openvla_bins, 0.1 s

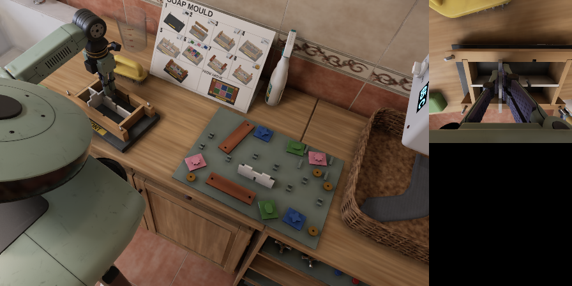R -366 -193 1100, -7 56 82, 81 51 -28, 5. Base. Camera 911, 7 -56 -82

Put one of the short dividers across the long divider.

128 129 130 128 128 128 0 128 128 128
